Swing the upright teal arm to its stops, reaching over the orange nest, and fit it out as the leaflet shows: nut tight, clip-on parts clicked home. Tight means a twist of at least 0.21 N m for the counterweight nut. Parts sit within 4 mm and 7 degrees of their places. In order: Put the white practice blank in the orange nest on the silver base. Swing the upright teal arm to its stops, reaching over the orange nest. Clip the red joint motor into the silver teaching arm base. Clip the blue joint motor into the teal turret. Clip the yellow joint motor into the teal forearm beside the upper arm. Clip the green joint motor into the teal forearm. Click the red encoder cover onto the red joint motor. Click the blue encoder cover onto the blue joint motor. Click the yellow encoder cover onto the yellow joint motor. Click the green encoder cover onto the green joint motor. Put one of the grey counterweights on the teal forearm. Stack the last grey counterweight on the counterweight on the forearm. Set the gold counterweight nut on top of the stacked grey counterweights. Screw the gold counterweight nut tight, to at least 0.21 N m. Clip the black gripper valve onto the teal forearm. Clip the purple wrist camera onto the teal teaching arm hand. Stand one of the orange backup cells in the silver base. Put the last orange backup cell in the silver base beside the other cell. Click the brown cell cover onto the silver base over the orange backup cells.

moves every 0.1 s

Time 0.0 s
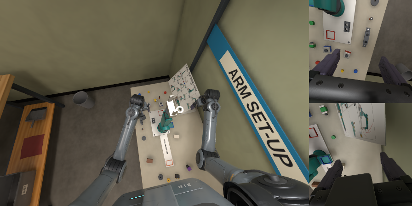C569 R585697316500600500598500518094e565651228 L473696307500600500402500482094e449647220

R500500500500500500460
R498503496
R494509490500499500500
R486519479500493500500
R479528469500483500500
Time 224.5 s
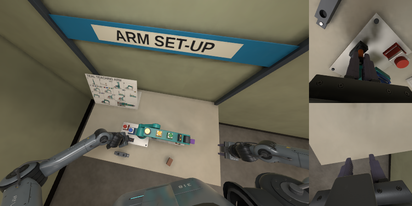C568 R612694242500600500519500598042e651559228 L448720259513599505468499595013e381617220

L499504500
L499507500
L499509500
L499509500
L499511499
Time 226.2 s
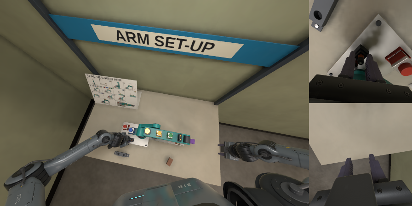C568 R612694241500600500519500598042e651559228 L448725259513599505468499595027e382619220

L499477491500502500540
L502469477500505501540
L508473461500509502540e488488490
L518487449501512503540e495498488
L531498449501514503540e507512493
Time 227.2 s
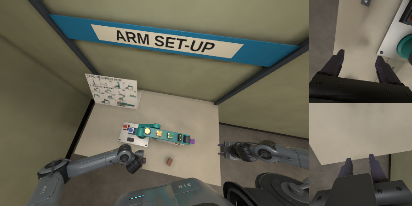C568 R612694241500600500519500598042e651559228 L481714227507600502512497599075e399633222

L564504488500518503500e577533518
L564504489499517503500e581520527
L563505489499516503500e582504538
L562507490500515503500e579497531
L555511491500513502500e566497512
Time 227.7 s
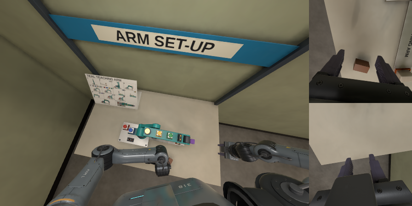C568 R612694242500600500519500598042e651559228 L516717221502600501543498590075e443642237

L546516490499510501500
L530517493499506501500
L514515497500503500500
L504511500500502499500
L500505500
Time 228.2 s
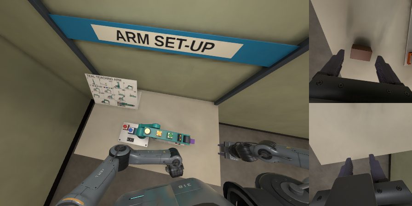C568 R612694241500600500519500598042e651559228 L530724218500600500553500585075e458641237

hold
hold
hold
L500505501
L501510501
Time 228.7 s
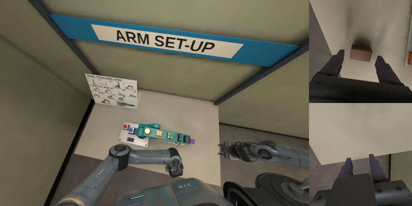C568 R612694241500600500519500598042e651559228 L530726218500600500553500585075e458641237

L501514500
L501516500500499500500
L500513500
L500508500500500500500
L500504500
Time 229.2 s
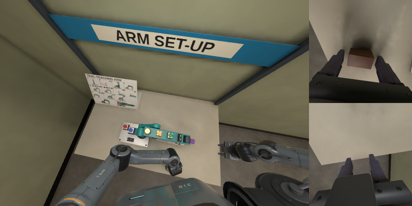C568 R612694241500600500519500598042e651559228 L530733218500600500552500585075e459641236

hold
hold
L500500500500500500465
hold
hold
hold
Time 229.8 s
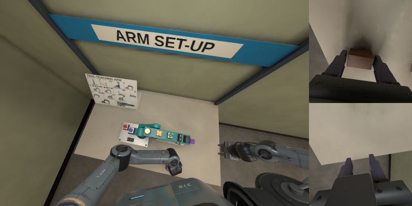C568 R612694241500600500519500598042e651559228 L530733218500600500552500585057e459641236

hold
hold
hold
hold
L500491500
L497481500500501500500
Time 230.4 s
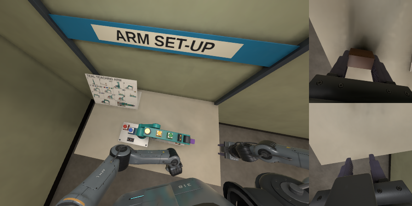C568 R612694241500600500519500598042e651559228 L530730218500600500553500585052e459641236

L484471503500506500500
L469465506500512500500e476494516
L455470510500517501500e470481534
L445479511500519501500e468466548
L440486511499521501500e460463544
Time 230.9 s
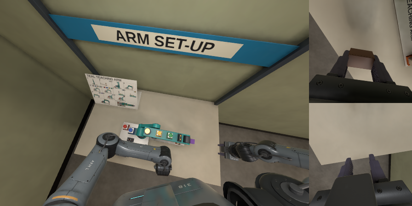C568 R612694242500600500519500598042e651559228 L509716222501600501574499567052e445633250

L437490511499522501500e451468529
L437492510499523501500e442473514
L438492511499524500500e437473504
L440492513500524500500e437467501
L441492517500523500500e439463495
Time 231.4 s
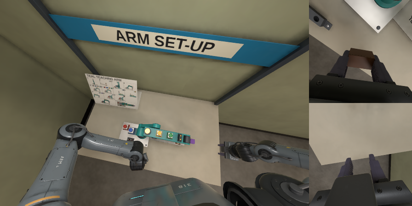C568 R612694242500600500519500598042e651559228 L475711229500600500596500529052e413616258

L444493523500523500500e438466483
L448494529500522500500e445465482
L459496540500521500500e462469487
L472499550500519500500e477479491
L483504548499515500500e492488499
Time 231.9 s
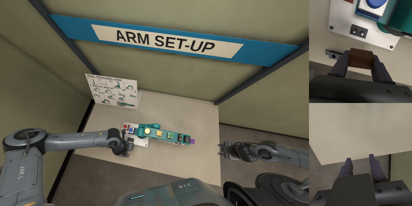C568 R612694242500600500519500598042e651559228 L453709250500600499600500491052e389599251

L489509539500512500500
L495512523501508500500
L498512509
L500507502500501500500
hold
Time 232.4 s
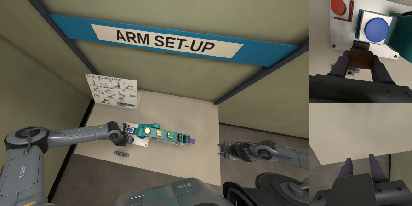C568 R612694241500600500519500598042e651559228 L450714259500600499598500481052e390599252

L500500500
hold
hold
hold
L500505500
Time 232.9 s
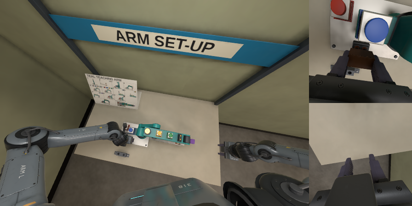C568 R612694241500600500519500598042e651559228 L450714259500600500598500481052e390599252

L500509500
L500510499
L500510500
L500511500
L500511500
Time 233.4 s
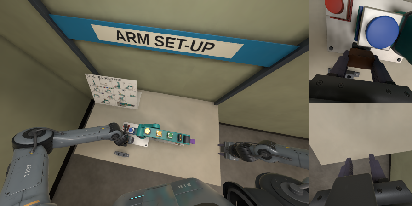C568 R612694241500600500519500598042e651559228 L450720258500600499598500481052e392602252

L500510500
L501509500
L500508500
L500507500
L500506500
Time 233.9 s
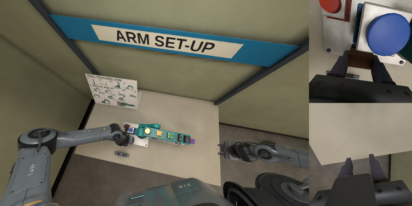C568 R612694242500600500519500598042e651559228 L451723258500600500598500481052e393605252

hold
L499506500499500500500
hold
hold
L500502500
L500499500
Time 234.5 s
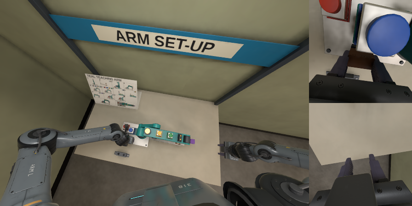C568 R612694241500600500519500598042e651560228 L451723258500600499598500481052e393605252

L500495500
L499492500
L499494500
hold
hold
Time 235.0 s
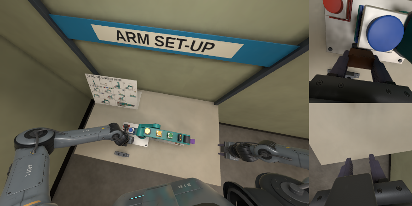C568 R612694241500600500519500598042e651559228 L450721258500600499598500481052e392603252

L501503501
L501507501499500500500
L501508500
L500508500
hold
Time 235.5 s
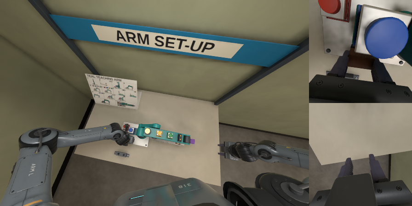C568 R612694241500600500519500598042e651559228 L451723259499600498598500481052e394605252

L499505500
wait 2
L499502500
L499498500
L499495500
L499492500
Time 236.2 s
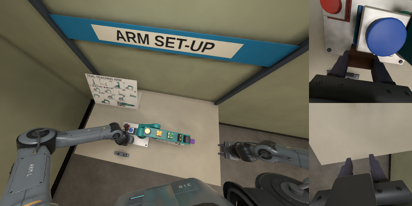C568 R612694241500600500519500598042e651559228 L450722259500600498598500481052e393604252

hold
hold
hold
L500503500500501501500
L500506501
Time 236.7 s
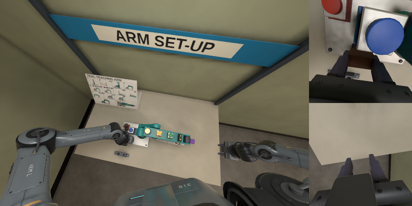C568 R612694241500600500519500598042e651559228 L450722259499600498598500480052e393604252

L501508501e504502503
L500508500
hold
L500502500
hold
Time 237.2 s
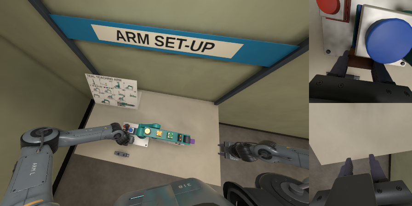C568 R612694241500600500519500598042e651559228 L451725259499600498598500480052e395605253

hold
L500501500
L500502500
L500503500
L500503500
L500504500
L500505500
hold
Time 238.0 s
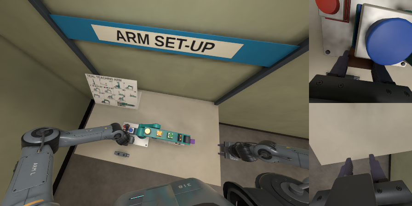C568 R612694242500600500519500598042e651559228 L451725259499600498598500480052e395605253

L500505500
hold
hold
L500503500
L500502500
L500501500
L500500500
hold
L500500500
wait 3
L500498500
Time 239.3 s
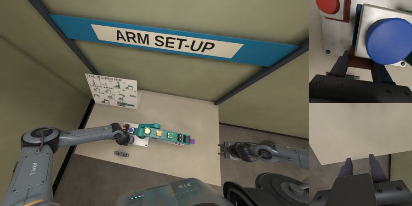C568 R612694241500600500519500598042e651559228 L451725259499600498598500480052e395605253

L500497500
hold
hold
hold
L501502500
L500503500
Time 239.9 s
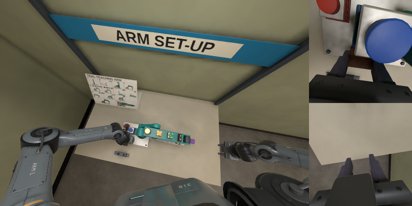C568 R612694241500600500519500598042e651559228 L451725259499600498598501480052e395605253

L500504500
L500504500
L500505500
L500506500
L500506500
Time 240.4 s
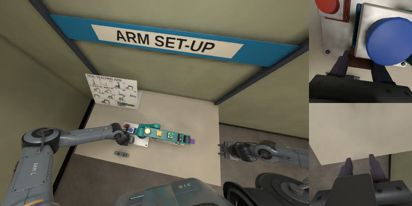C568 R612694241500600500519500598042e651559228 L451725259499600498598500480052e395606252

hold
hold
L500503500
L500502500
L500501500
L501500500
L501499500
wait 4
L500499500499500500513
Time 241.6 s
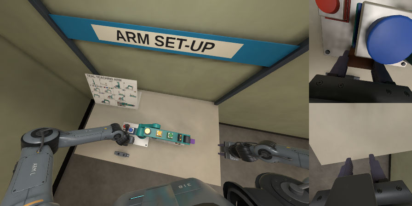C568 R612694241500600500519500598042e651559228 L451725259499600499598500480052e394606252

hold
hold
L500499500
hold
L500500500
L500495500
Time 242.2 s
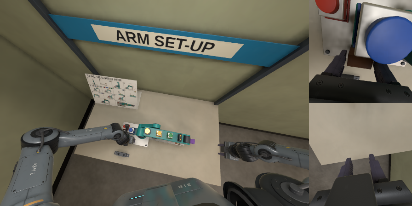C568 R612694241500600500519500598042e651559228 L451725259499600498598500480065e394605252

L500486500
L499474495500500500505
L497461484
L494455471e478476491
L491458459e477479486
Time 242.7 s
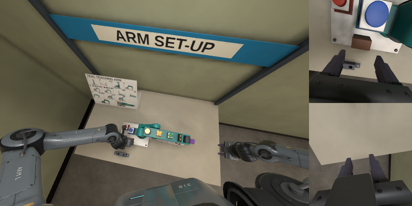C568 R612694242500600500519500598042e651559228 L449708252500600498598500480070e387597250

L491464455e479485483
L492471458e480493478
L494479469e484501476
L496487479
L498494488
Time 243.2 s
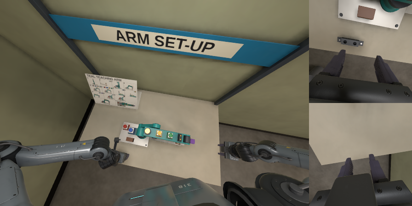C568 R612694241500600500519500598042e651559228 L446694233500600498598500480070e377593239

hold
L500500499
hold
hold
hold
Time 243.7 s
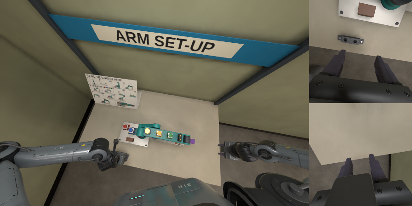C568 R612694241500600500519500598042e651559228 L445693232500600498598500480070e377593239

hold
hold
hold
hold
hold
